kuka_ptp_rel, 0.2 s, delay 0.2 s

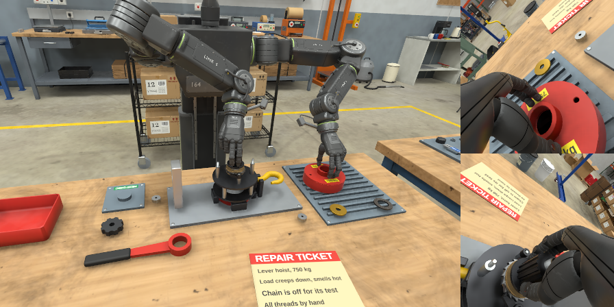R joints 113 9 -120 113 69 -78 129, 462 -1 141, -1 1 -100, 94 -35 -1, 27, tips 13 20 104, 21 59 105, 5 59 105, -9 36 47, -18 35 43. L joints 102 77 -129 126 36 -49 74, 449 303 65, 0 0 -100, -100 0 0, 59, tips 13 -4 105, 20 -75 106, 5 -75 105, -8 -34 56, -18 -33 50. Torso joints 705. Base. Camera 1068 -187 508, -84 23 -49, 25 97 4

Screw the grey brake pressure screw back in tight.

R: PTP_REL {A1 2.29, A2 -5.32, A3 -4.80, A4 -6.84, A5 13.01, A6 0.64, A7 5.41}
R: GRIP(11.7)
L: PTP_REL {A1 -0.07, A2 -0.10, A3 0.00, A4 0.04, A5 -0.13, A6 -0.08, A7 0.17}
L: GRIP(59.3)
